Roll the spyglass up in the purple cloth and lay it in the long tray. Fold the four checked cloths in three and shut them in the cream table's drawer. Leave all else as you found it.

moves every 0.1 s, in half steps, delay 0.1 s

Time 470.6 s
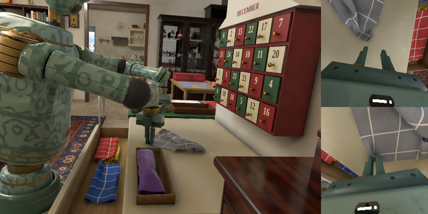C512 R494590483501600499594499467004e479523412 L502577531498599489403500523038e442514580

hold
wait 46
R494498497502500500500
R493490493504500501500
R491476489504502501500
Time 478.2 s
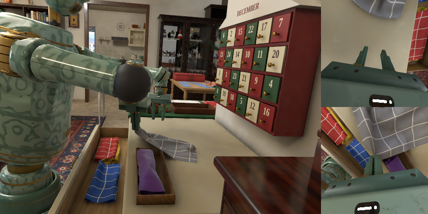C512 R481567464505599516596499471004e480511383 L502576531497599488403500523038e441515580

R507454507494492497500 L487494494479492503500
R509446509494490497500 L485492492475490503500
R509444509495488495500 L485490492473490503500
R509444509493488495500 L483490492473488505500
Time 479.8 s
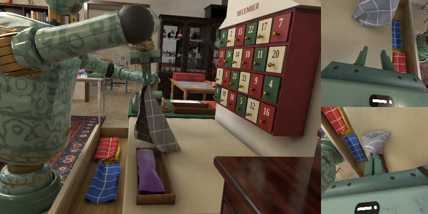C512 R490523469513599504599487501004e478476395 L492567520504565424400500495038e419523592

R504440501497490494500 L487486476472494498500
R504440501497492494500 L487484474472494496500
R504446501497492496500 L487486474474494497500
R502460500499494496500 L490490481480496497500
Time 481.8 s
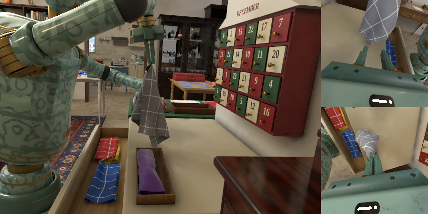C512 R492505469517598502598482511004e474466398 L489563513510542410401500489038e415526592

hold
hold
hold
hold
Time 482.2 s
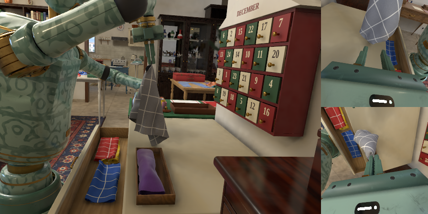C512 R492505469517598502598482511004e474466398 L489563513510542410401500489038e415526592

hold
hold
hold
hold
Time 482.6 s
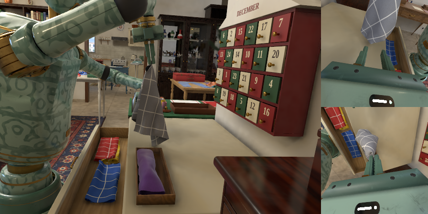C512 R492505469517598502598482511004e474466398 L489563513510542410401500489038e415526592

hold
hold
hold
hold
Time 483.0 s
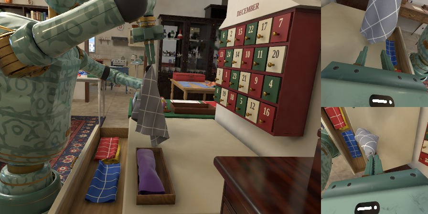C512 R492505469517598502598482511004e474466398 L489563513510542410401500489038e415526592

hold
hold
hold
hold
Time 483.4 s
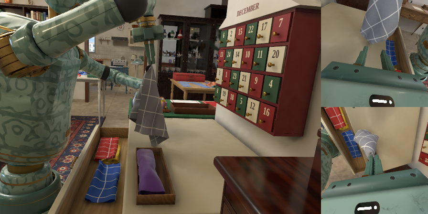C512 R492505469517598502598482511004e474466398 L489563513510542410401500489038e415526592

hold
hold
hold
hold
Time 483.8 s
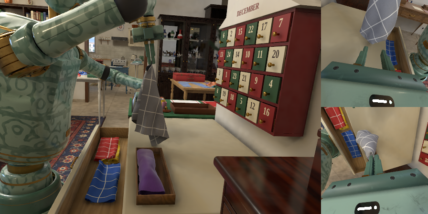C512 R492505469517598502598482511004e474466398 L489563513510542410401500489038e415526592

hold
hold
hold
hold
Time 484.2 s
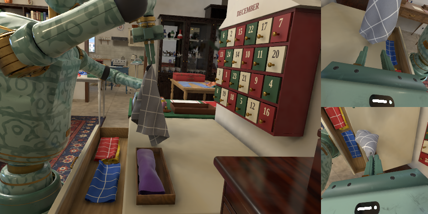C512 R492505469517598502598482511004e474466398 L489563513510542410401500489038e415526592

hold
hold
hold
hold
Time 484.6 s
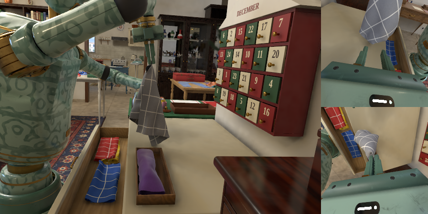C512 R492505469517598502598482511004e474466398 L489563513510542410401500489038e415526592

hold
hold
hold
hold
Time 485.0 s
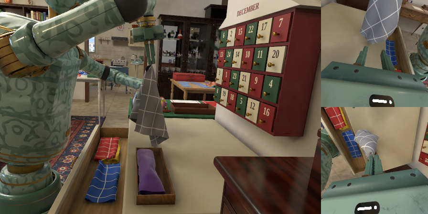C512 R492505469517598502598482511004e474466398 L489563513510542410401500489038e415526592

hold
hold
hold
hold
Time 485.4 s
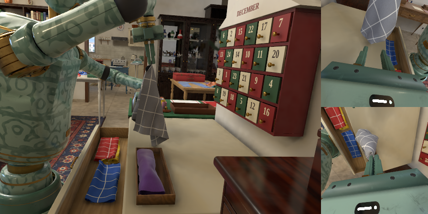C512 R492505469517598502598482511004e474466398 L489563513510542410401500489038e415526592

hold
hold
hold
hold
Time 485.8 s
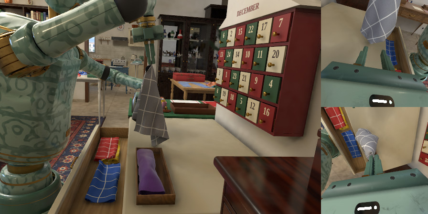C512 R492505469517598502598482511004e474466398 L489563513510542410401500489038e415526592

hold
hold
hold
hold
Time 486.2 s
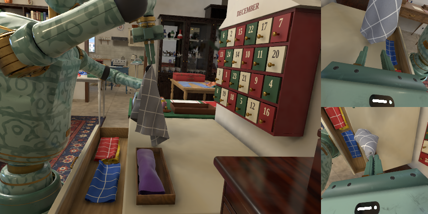C512 R492505469517598502598482511004e474466398 L489563513510542410401500489038e415526592

hold
hold
hold
hold
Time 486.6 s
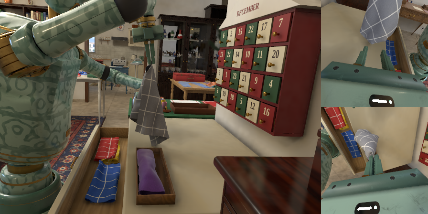C512 R492505469517598502598482511004e474466398 L489563513510542410401500489038e415526592

hold
hold
hold
hold
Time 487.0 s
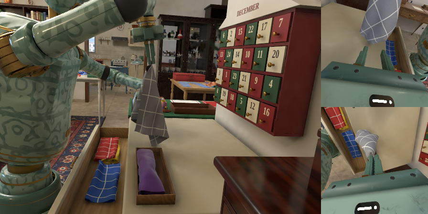C512 R492505469517598502598482511004e474466398 L489563513510542410401500489038e415526592

hold
hold
hold
hold
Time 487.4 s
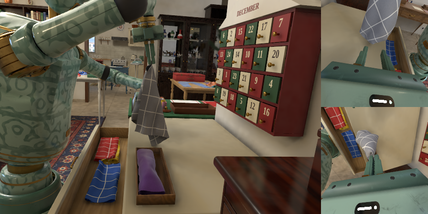C512 R492505469517598502598482511004e474466398 L489563513510542410401500489038e415526592

hold
hold
hold
hold
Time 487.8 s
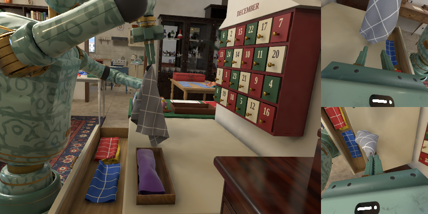C512 R492505469517598502598482511004e474466398 L489563513510542410401500489038e415526592

hold
hold
hold
hold
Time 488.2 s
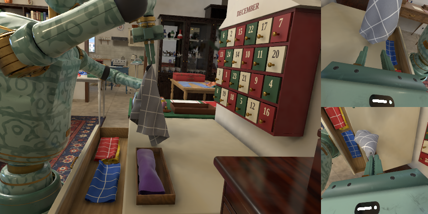C512 R492505469517598502598482511004e474466398 L489563513510542410401500489038e415526592

hold
hold
hold
hold
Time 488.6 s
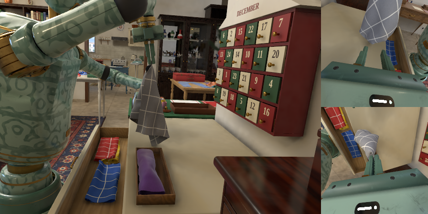C512 R492505469517598502598482511004e474466398 L489563513510542410401500489038e415526592

hold
hold
hold
hold
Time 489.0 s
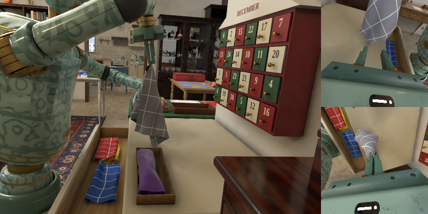C512 R492505469517598502598482511004e474466398 L489563513510542410401500489038e415526592

hold
hold
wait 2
R496500499500502502500
R496500501502506502500
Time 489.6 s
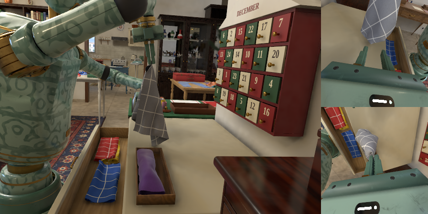C512 R492505469517598502598483511004e474466398 L489563513510542410401500489038e415526592

R498498502503512504500
R500496502505518507500
R498496500507522509500
R498496502507522509500
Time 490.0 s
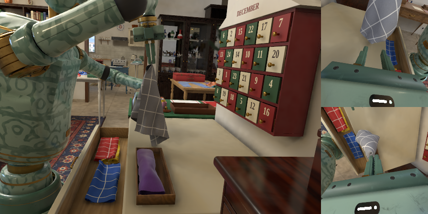C512 R493505470513599503599487500004e473465397 L489563513510542410401500489038e415526592

R498496502507522509500
R498498502505522511500
R498498502505522511500
R498496502507522509500
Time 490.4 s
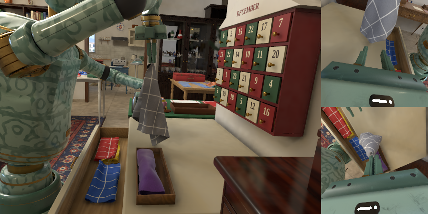C512 R493504470507600505598494484004e473464397 L489563513510542410401500489038e415526592

R496496501507522509500
R496498499507522509500
R498498500507522509500
R498498502507524509500
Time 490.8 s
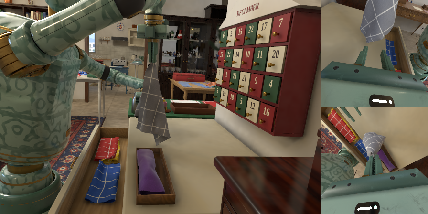C512 R493504470501600509595502468004e472464396 L489563513510542410401500489038e415526592

R496498501505524509500
R496498501505522509500
R496498501507522511500
R496500501507522511500
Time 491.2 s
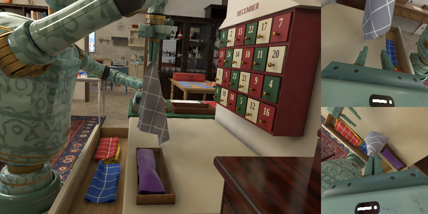C512 R493503471496599513588510453004e472464395 L489563513510542410401500489038e415526592

R496500501507522509500
R496500501507522509500
R496500501509522507500
R496500501511522507500
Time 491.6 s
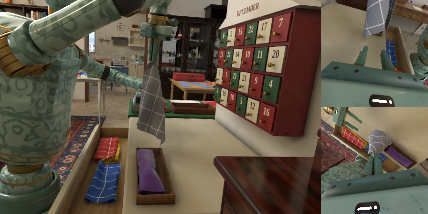C512 R493503471492598518579517441004e472464393 L489563513510542410401500489038e415526592

R496500501511520505500
R496500501511520505500
R496500501513522506500
R496498501513522508500
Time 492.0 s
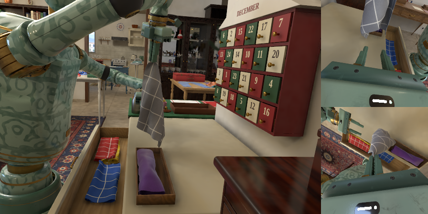C512 R493503472491595529567527430004e472465388 L489563513510542410401500489038e415526592

R496498501513520508500
R498498502511520505500
R498500500511522505500
R496500499511522505500
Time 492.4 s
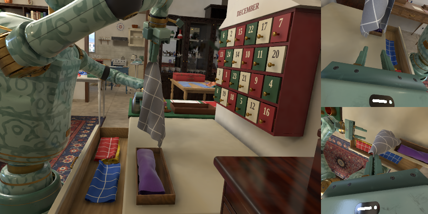C512 R493502472492592538554536424004e472467383 L489563513510542410401500489038e415526592

R496500499513520506500
R498498500513520506500
R498498500511522507500
R496498499511522507500
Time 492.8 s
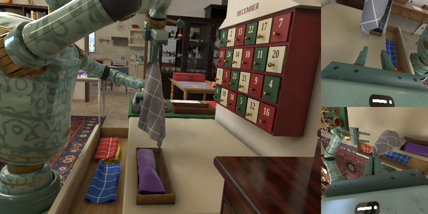C512 R493502472495588547540545420004e471468378 L489563513510542410401500489038e415526592

R496498499513522506500
R498500498513520506500
R496500498511520505500
R496498498509518505500
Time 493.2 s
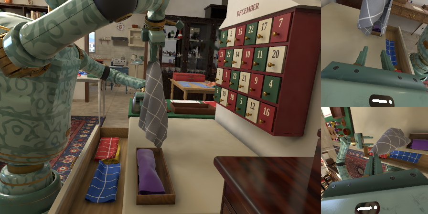C512 R493502472499583555525554419004e470470373 L489563513510542410401500489038e415526592

R496498499507514505500
R496500499506510503500
hold
hold
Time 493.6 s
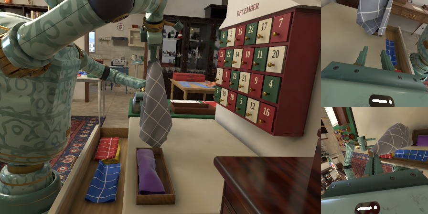C512 R493502472502581559516558420004e469470371 L489563513510542410401500489038e415526592

hold
hold
hold
hold
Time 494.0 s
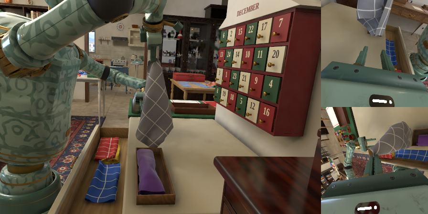C512 R493502472502581559516558420004e469470371 L489563513510542410401500489038e415526592

hold
hold
hold
hold
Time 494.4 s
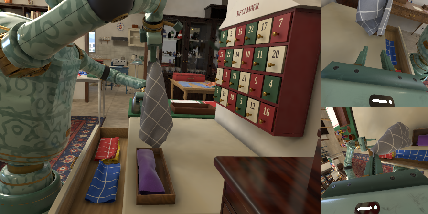C512 R493502472502581559516558420004e469470371 L489563513510542410401500489038e415526592

hold
hold
hold
hold
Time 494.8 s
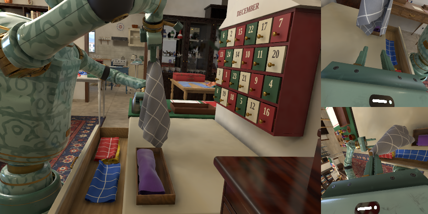C512 R493502472502581559516558420004e469470371 L489563513510542410401500489038e415526592

hold
hold
hold
hold
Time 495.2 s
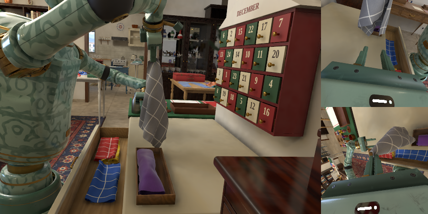C512 R493502472502581559516558420004e469470371 L489563513510542410401500489038e415526592

hold
hold
hold
hold
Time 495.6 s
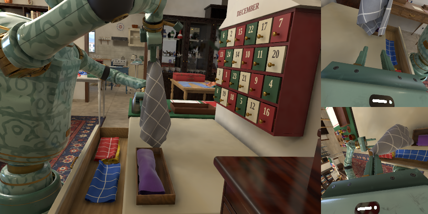C512 R493502472502581559516558420004e469470371 L489563513510542410401500489038e415526592

hold
hold
hold
hold
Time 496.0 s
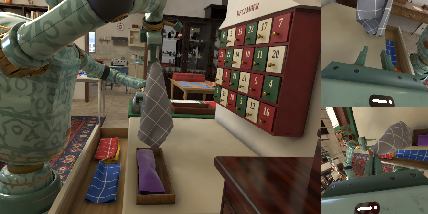C512 R493502472502581559516558420004e469470371 L489563513510542410401500489038e415526592

hold
hold
hold
hold
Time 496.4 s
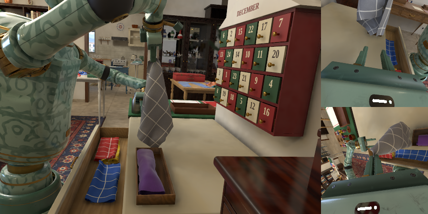C512 R493502472502581559516558420004e469470371 L489563513510542410401500489038e415526592

hold
hold
hold
hold
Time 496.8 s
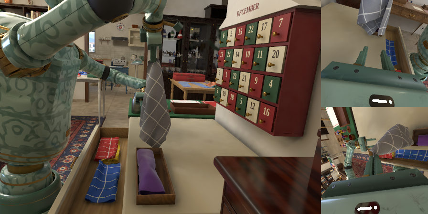C512 R493502472502581559516558420004e469470371 L489563513510542410401500489038e415526592

hold
hold
hold
hold
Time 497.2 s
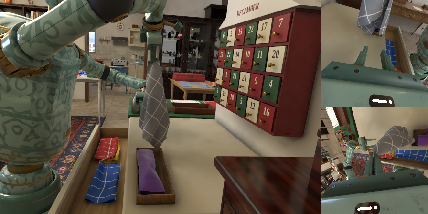C512 R493502472502581559516558420004e469470371 L489563513510542410401500489038e415526592

hold
hold
hold
hold
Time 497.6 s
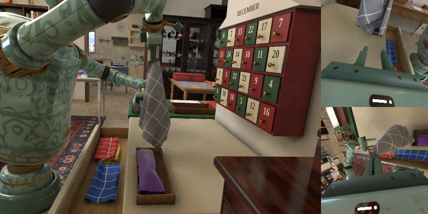C512 R493502472502581559516558420004e469470371 L489563513510542410401500489038e415526592

hold
hold
hold
hold
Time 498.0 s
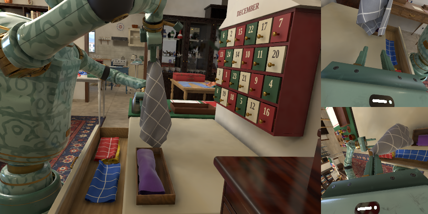C512 R493502472502581559516558420004e469470371 L489563513510542410401500489038e415526592

hold
hold
hold
hold
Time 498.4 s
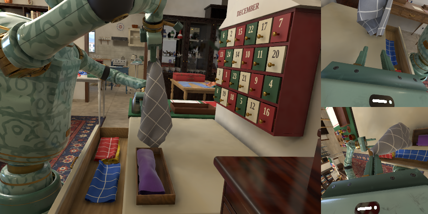C512 R493502472502581559516558420004e469470371 L489563513510542410401500489038e415526592

hold
hold
hold
hold
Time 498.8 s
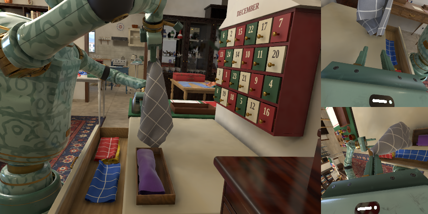C512 R493502472502581559516558420004e469470371 L489563513510542410401500489038e415526592

hold
hold
hold
hold
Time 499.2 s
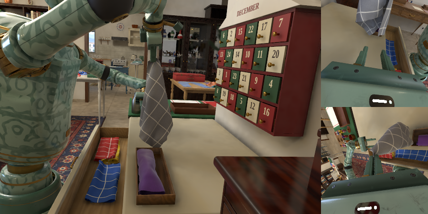C512 R493502472502581559516558420004e469470371 L489563513510542410401500489038e415526592

hold
hold
hold
hold
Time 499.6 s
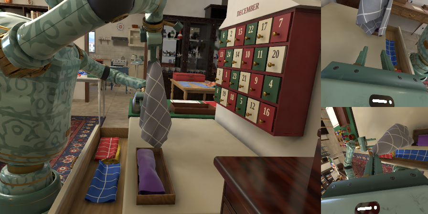C512 R493502472502581559516558420004e469470371 L489563513510542410401500489038e415526592

hold
hold
hold
hold
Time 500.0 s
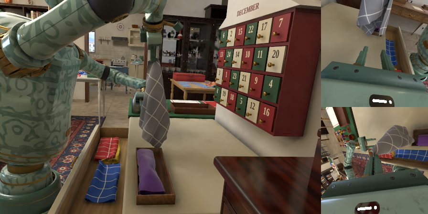C512 R493502472502581559516558420004e469470371 L489563513510542410401500489038e415526592

L501500494498504500494
L505496489498510500500
R498500500 L511494479496518501500
L512492469494524501500
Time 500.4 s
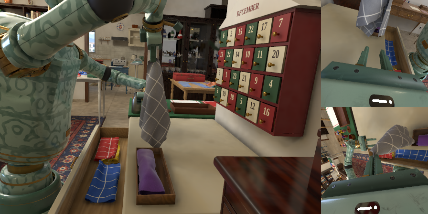C512 R493502472502581559516558420004e469470371 L491562511504541409400500496032e419528590

L511492465492528499500e578540443
L509494465492528499500e577544437
L503496464492528501500e575542433
L501496464492530501500e574534429
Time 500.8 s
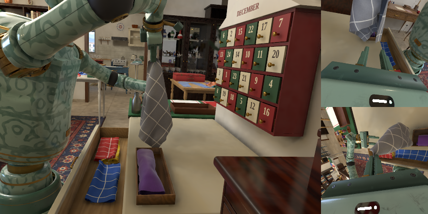C512 R493502472502581559516558420004e469470371 L493561504485535408401499516032e430535581

L498496466492530501500e570532424
L494498465494528501500e563538419
L488506464496522501500e550536426
L484510466496516501500e538528436
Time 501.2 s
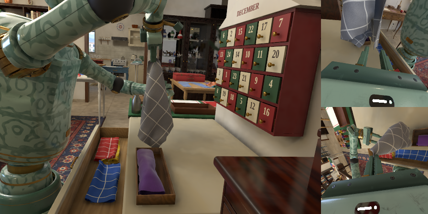C512 R494502472502581559516558420004e469470371 L493560497466530411407500535032e439542569

L480510467496514501500e531520446
L478510467496512501500e527518449
L480512469e520520454
L483510472
